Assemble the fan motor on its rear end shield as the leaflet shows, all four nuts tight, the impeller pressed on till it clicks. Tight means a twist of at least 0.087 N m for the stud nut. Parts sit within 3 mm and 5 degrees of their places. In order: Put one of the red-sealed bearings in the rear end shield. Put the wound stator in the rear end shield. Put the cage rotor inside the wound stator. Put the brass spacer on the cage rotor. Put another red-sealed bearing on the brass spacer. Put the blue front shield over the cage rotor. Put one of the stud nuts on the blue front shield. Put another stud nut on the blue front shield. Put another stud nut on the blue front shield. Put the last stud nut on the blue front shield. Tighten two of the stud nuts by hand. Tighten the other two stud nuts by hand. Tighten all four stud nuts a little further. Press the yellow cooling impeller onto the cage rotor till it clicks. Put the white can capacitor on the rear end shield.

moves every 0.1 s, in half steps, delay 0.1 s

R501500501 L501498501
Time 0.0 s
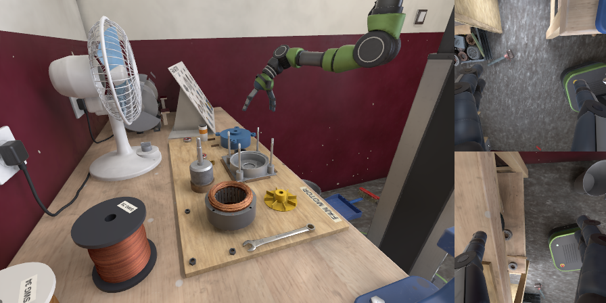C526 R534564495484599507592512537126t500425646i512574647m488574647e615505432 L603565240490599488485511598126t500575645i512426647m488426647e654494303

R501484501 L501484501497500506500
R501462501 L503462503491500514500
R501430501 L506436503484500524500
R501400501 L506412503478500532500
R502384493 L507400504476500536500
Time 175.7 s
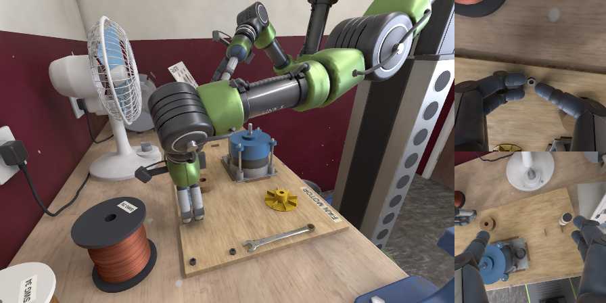C526 R491526412445582483485510598122t500430645i512569647m488569647e578532478 L477578337500600500468500595011t500514629i512487631m488487631e561502354

Lt500496501i500505500m500505500
Lt500495500i500505500m500505500
Lt500495500i500505500m500505500
Lt500499499i500502499m500501499
Lt500498498i500503497m500501498
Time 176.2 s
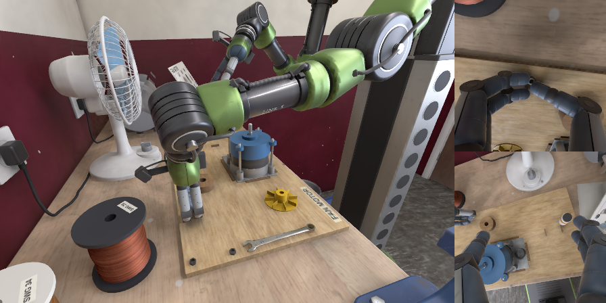C526 R491526412445582483485510598122t500430645i512569647m488569647e578532478 L477577336500600500468500595000t500509630i512491632m488494631e561503354

hold
Lt500495498i500505498m500503499
Lt500495498i500506498
R503498500 Lm500503499
Lt500494497i500507496
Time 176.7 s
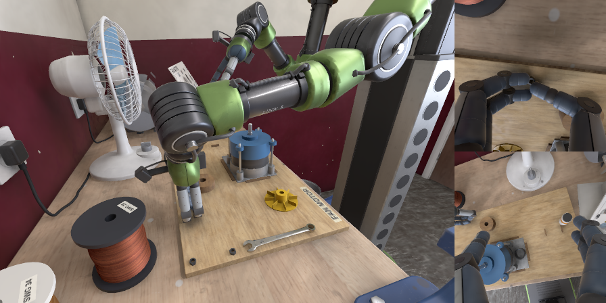C526 R491526412445582483485510598122t500430645i512569647m488569647e578532478 L477577336500600500468500595000t500508629i512490631m488496629e561503354

Li500508496m500502499
hold
Lt500493496m500502499
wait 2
L511484509
L521464519501498501500
L541442541501492501500
L562428563500488500500
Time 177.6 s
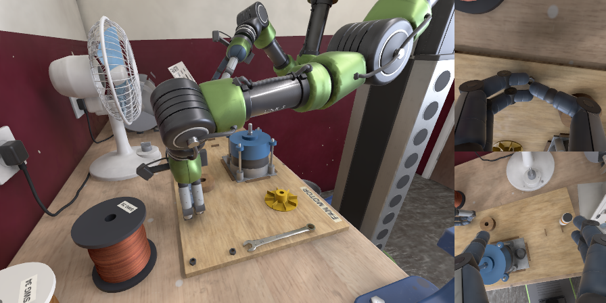C526 R491526412445582483485510598122t500430645i512569647m488569647e578532478 L478575338500600500468500595000t500508629i512490632m488498628e563505355

L579422577500486500500i500510494
L584418583500484500500
L584418583501484499500
L580420581501484499500
L573430574500484497500
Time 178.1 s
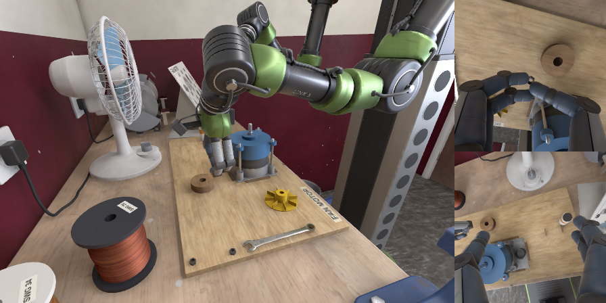C526 R491526412445582483485510598122t500430645i512569647m488569647e578532478 L493559352499600500458500591000t500508629i512490632m488498628e581521365

L565444565500486497500
L550468549501488499500
L536488535
L521500519
hold
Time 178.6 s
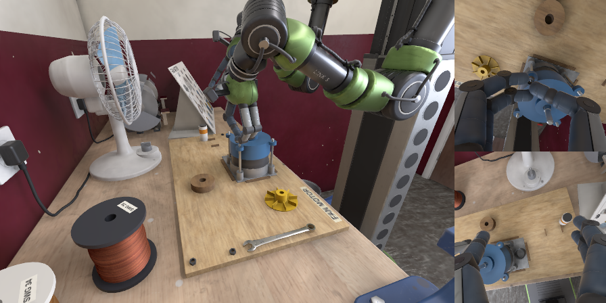C526 R491526412445582483485510598122t500430645i512569647m488569647e578532478 L506549365499600500450499586000t500508629i512490632m488498628e592527372

hold
hold
hold
hold
L500502503499498499500
L499506501
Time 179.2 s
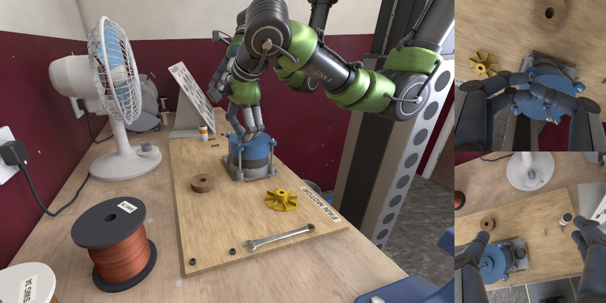C526 R491526412445582483485510598122t500430645i512569647m488569647e578532478 L507549366499600500449499586000t500508629i512490632m488498628e593527372

L499508501
L499510501t500494497
L501510501
L501510501
L503510500
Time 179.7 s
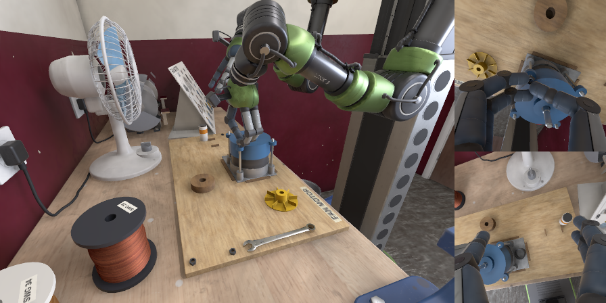C526 R491526412445582483485510598122t500430645i512569647m488569647e578532478 L506551366500600500449500586000t500508629i512490632m488498628e593527373

L503508500
L501498501
hold
hold
hold
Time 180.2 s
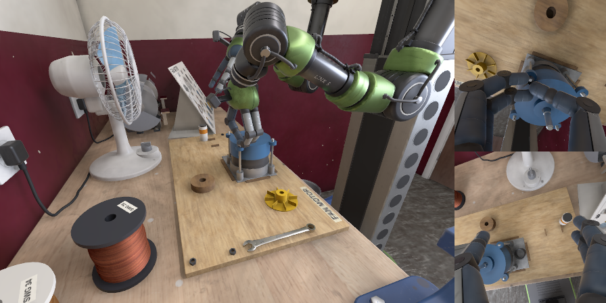C526 R491526412445582483485510598122t500430645i512569647m488569647e578532478 L506552366500600500449500586000t500508629i512490632m488498628e593527373

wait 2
Lt500496498i500509495
Lt500498499i500504498
Lt500501500i500499500m500499500
Lt500502500i500498500m500498500
Lt500504500i500496500m500496500
Lt500506500i500494500m500493500
Lt500509500i500493499m500488501
Lt500508500m500489502
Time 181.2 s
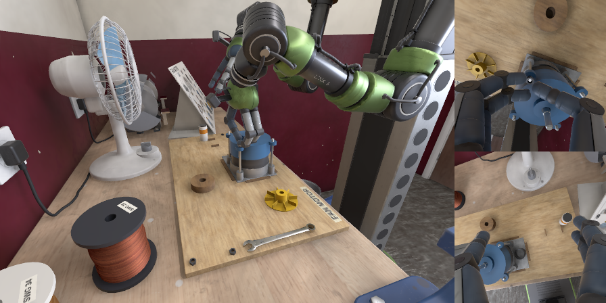C526 R491526412445582483485510598122t500430645i512569647m488569647e578532478 L506552366500600500449500586006t500512629i512486632m488493628e593527373

Lm500491502
hold
hold
hold
L500478497
L497462489
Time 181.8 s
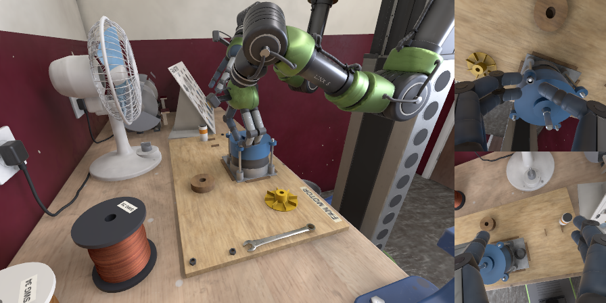C526 R491526412445582483485510598122t500430645i512569647m488569647e578532478 L506552366500600500449500586020t500519629i512482631m488482630e593527373

L486476459500498500500
L474504426500496500500
L465532399500494500500
L461544389
L461548386500496500500
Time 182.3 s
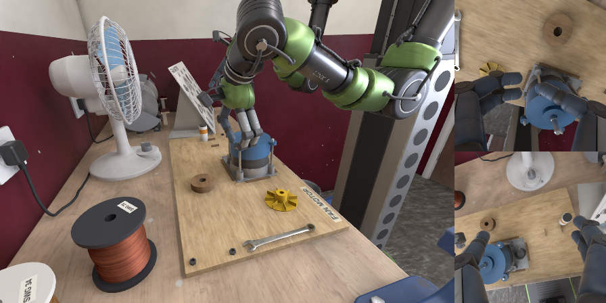C526 R491526412445582483485510598122t500430645i512569647m488569647e578532478 L502550356500600500447500585020t500519629i512482631m488482630e588525368

L461548386499496501500
L461548386499496501500
L461550389499494501500
L461548389
L462548393499496501500
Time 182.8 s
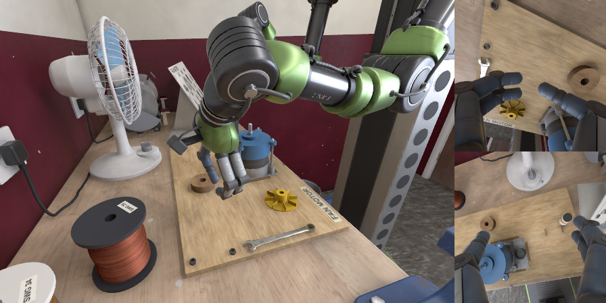C526 R491526412445582483485510598122t500430645i512569647m488569647e578532478 L493561331501600501445500583020t500519629i512482631m488482630e578517356

L466542403499496501500
L471536417499496501500
L479526437
L486516456499498501500
L492508477
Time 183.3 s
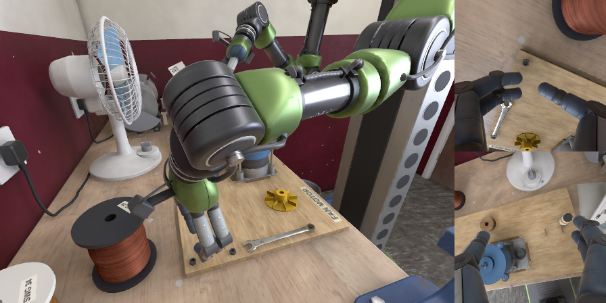C526 R491526412445582483485510598122t500430645i512569647m488569647e578532478 L486571310501600501442500582020t500519629i512482631m488482630e567504343

hold
hold
hold
hold
L501510501499498501500
L501522501
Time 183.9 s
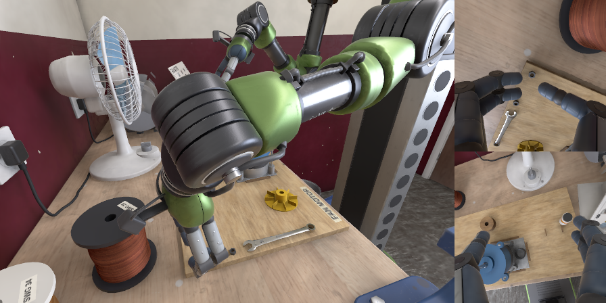C526 R491526412445582483485510598122t500430645i512569647m488569647e578532478 L484572307500600500442500581020t500519629i512482631m488482630e565500341

L501528504
L501522504
L503514503
hold
hold
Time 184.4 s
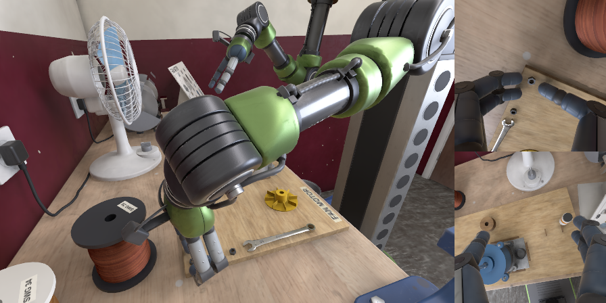C526 R491526412445582483485510598122t500430645i512569647m488569647e578532478 L484577307500600500441500581020t500519629i512482631m488482630e564499340

hold
hold
L504498504
L503500506t500496500i500505499m500504500
Li500506499
Lt500496500m500505500
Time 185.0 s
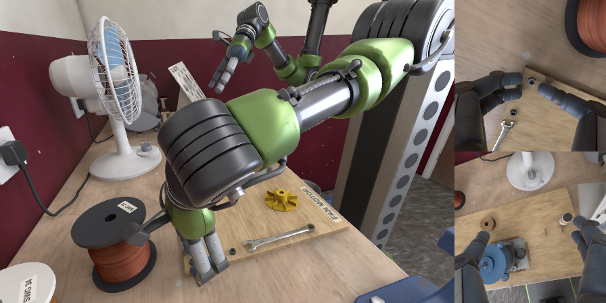C526 R491526412445582483485510598122t500430645i512569647m488569647e578532478 L484578307500600500441500581017t500517629i512483631m488484630e564499340

Lt500496501i500505500m500505501
Lt500496500i500505500m500505500
Lt500496500i500505500m500505500
Lt500496501i500505500m500505500
L504498502t500496501i500505500m500505500
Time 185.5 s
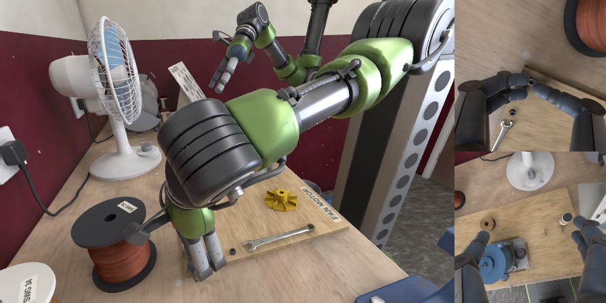C526 R491526412445582483485510598122t500430645i512569647m488569647e578532478 L484578308500600500441500581004t500512629i512491630m488491631e564499340

Lt500501501i500501500m500502500
Lt500499498i500502498m500501499
Lt500498497i500503497
Lt500496498i500504498m500502499
hold
L503500503
